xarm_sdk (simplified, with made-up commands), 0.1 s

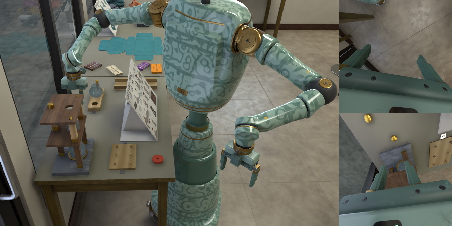R 446 -403 212, 15 14 -98, -65 76 0, 42. L 330 420 225, 0 0 -100, 0 100 0, 110. Base. Camera 1099 753 1051, -62 -53 -58, -67 74 3
right.set_servo_cartesian([445.6, -402.8, 211.5, 179.7, 11.8, -139.6])
right.set_gripper_position(322)
left.set_servo_cartesian([330.4, 420.4, 225.3, 180.0, 0.0, 180.0])
left.set_gripper_position(850)
base.move(0.0, 0.0, 0.0)

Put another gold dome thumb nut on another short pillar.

right.set_servo_cartesian([445.0, -402.5, 160.1, 179.7, 11.7, -140.1])
left.set_servo_cartesian([330.5, 420.5, 225.2, 180.0, 0.0, 180.0])
